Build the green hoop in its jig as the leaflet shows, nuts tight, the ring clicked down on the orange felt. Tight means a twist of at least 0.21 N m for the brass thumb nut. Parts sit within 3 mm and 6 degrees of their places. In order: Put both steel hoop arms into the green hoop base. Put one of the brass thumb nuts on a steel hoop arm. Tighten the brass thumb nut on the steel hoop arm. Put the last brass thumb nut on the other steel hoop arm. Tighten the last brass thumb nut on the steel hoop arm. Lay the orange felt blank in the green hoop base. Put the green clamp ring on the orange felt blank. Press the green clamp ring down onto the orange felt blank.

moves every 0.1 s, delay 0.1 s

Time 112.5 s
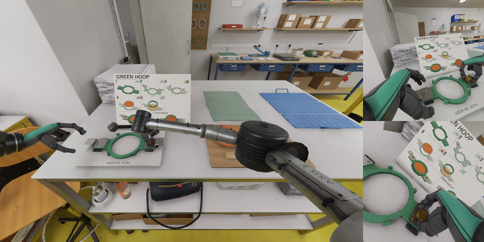C538 R462613355501600500488500599032t512522624i524566625m505572625r490542557l478541552e545557301 L398593338557579521499526403066t515494624i524413625m506413626r490459566l479461560e372534226 E500538

Rt501499500i499515500r500499507l501499504
Rt501501500i499507500r500499505l501499504 Lt500501500i499498500m500503499
Ri500497501r500499503 Lt500506501i497492501m499518492
Ri501494501r500500502 Lt500513500i494486500m498534476
Rl500500501 Lt500516498i493485498m499536460
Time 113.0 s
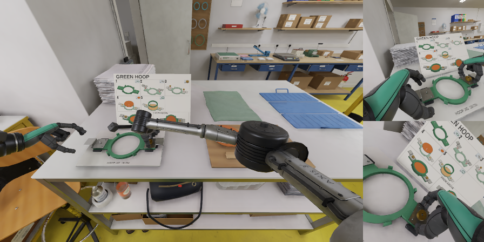C538 R462613355501600500488500599047t515517624i523582625m506576625r490540565l479539559e546557300 L398593338558579521499526403067t515496625i523410626m506419624r490459566l479461560e372534225 E500538

Lt500512498i494490498m501523459
Ri500499500 Lm501510474
hold
Lm501501497
Lt500499501i500502501
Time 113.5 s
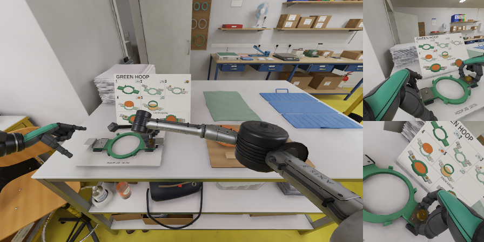C538 R462613355501600500488500599044t515517624i524576625m506576625r490541566l479539560e545557301 L398593338557579521499526403072t515512623i515395624m506457576r490459566l479461560e372534226 E500538

R502493499 L504499500t500493501i500507501
R505484499500500501500 L510499500500501501500t500488501i500512501
R515476498500500502500e521489505 L523499500500502503500t500486501i500513500
R528473497501500504500e537490505 L536499501500503504500i500512500
R538472496502500506500e549492502 L548499501500504505500i500512500
